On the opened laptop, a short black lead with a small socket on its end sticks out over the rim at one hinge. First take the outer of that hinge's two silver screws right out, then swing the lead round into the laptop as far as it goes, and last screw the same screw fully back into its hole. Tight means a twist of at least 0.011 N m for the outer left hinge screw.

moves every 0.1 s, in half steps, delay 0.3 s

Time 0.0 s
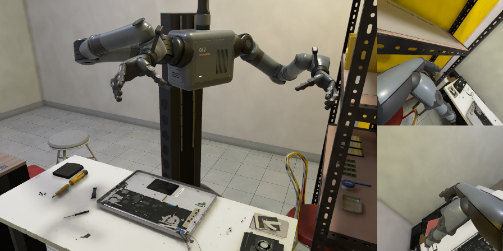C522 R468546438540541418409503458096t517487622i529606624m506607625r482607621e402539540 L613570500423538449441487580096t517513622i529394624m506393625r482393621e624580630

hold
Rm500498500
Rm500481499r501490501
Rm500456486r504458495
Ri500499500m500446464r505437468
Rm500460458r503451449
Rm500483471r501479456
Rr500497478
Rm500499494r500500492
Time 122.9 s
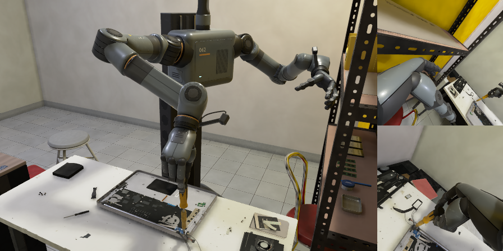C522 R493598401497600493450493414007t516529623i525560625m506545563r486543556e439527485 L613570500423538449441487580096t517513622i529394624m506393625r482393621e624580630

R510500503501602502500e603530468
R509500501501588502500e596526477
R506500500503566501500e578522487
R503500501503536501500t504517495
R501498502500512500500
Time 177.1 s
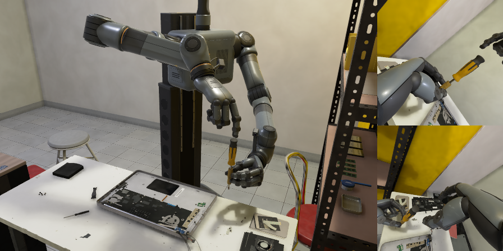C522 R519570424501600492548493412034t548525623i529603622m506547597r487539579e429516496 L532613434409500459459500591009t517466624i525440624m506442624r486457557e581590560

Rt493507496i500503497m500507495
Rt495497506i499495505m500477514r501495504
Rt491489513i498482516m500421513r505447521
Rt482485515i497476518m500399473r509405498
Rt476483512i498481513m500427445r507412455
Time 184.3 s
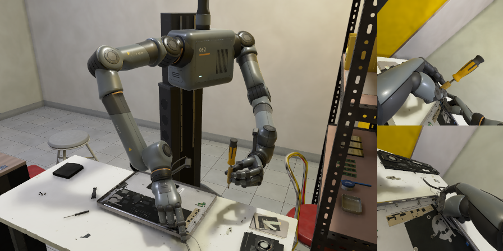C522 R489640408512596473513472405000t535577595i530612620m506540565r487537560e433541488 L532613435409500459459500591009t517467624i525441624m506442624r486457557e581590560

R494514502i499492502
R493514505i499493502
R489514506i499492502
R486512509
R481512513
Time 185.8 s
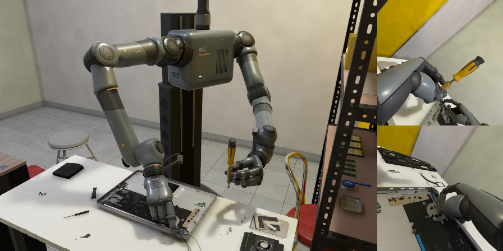C522 R482640414511596473513472405000t535577595i530610620m506540565r487537560e429538491 L532613435409500459459500591009t517467624i525441625m506442624r486457557e581590560

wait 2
R496514506i499490504
R495514510
R496514514
R496514518i499491503
R495514523
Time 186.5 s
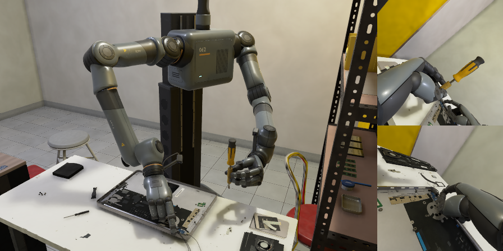C522 R482640414511596473513472405000t535577595i530610620m506540565r487537560e429537491 L532613435409500459459500591009t517467624i525441625m506442624r486457557e581590560

R499514526
R504512528
R506512530
R507512525i499490503
R509512525i499490503
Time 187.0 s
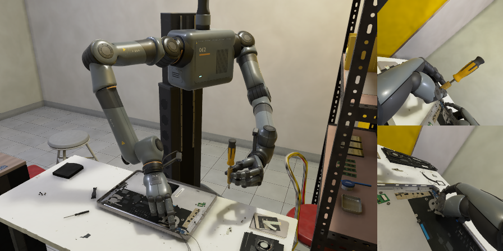C522 R482640418511596473512472405000t535577595i530612620m506540565r487537560e428536492 L532613435409500459459500591009t517467624i525441625m506442624r486457557e581590560

R512512521i499490503
R514512521i499490503
R515512518
R514512514
R510512509
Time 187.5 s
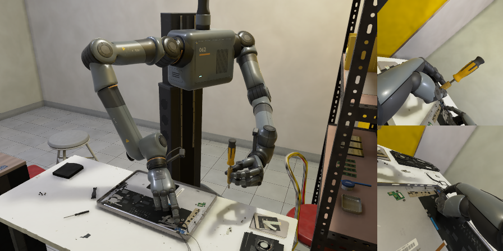C522 R485640424511596473513472405000t535577595i530610621m506540565r487537560e427536493 L532613435409500459459500591009t517467624i525441625m506442624r486457557e581590560

R507512508
R507512508
R507512508
Ri499489503e505500496
hold
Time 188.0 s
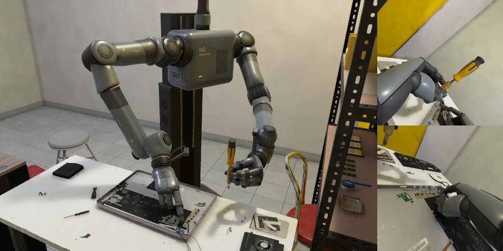C522 R487640426511596473512472405000t535577595i530610621m506540565r487537560e427536492 L532613435409500459459500591009t517467624i525441625m506442624r486457557e581590560

hold
R502512506 L499500498
hold
R502510506
R502504506i499490503 Li500506497
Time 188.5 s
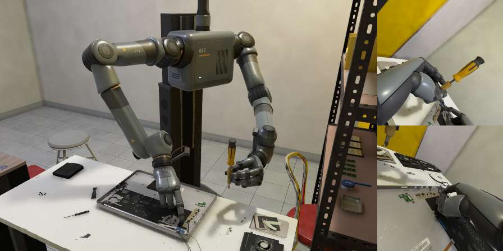C522 R488640427511596473512472405000t535577595i529609621m506540565r487537560e428536492 L532613435409500459459500591009t517467624i525441625m506442624r486457557e582591560

R504496505
R504488505504498501500
R503470503
R503452501i500501500 L501500502
R507436502i501508498
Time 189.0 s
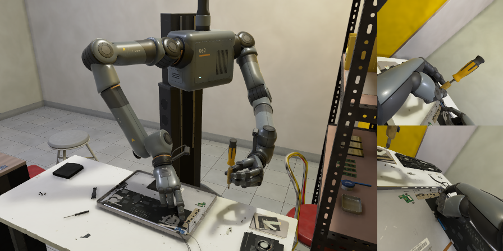C522 R488639427511596474512473405000t535577595i529606622m506540565r487537560e428535492 L532613434409500459459500591009t517467624i525441624m506442624r486457557e582591560

R513424500503502501500i501509497
R521414499505508502500
R529410498507512502500
R535412498508516504500i500501500
R538414499510520505500
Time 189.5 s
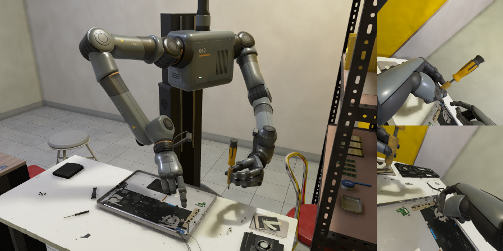C522 R490626428511596476512475404000t535577595i529607622m506540565r487537560e425526497 L532613434409500460460500591009t517467624i525441624m506442624r486457557e582591560

R540416501514522504500 L500500500
R542416500514522504500
R543416502515522505500
R543416502515524505500
R544416499514524504500e537498461
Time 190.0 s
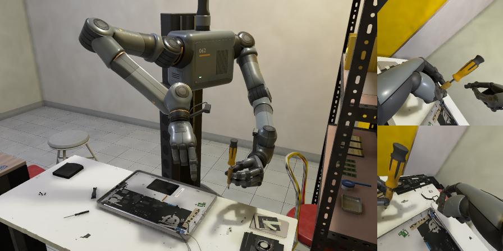C522 R499601428506599484496484401000t535577595i530610621m506540565r487537560e425520499 L532613434409500459459500591009t517467624i525441624m506442624r486457557e582591560

R542420500512522504500
R536428500512520504500
R530442500510516503500 L500500500
R523458498507512502500
R512474498505508502500
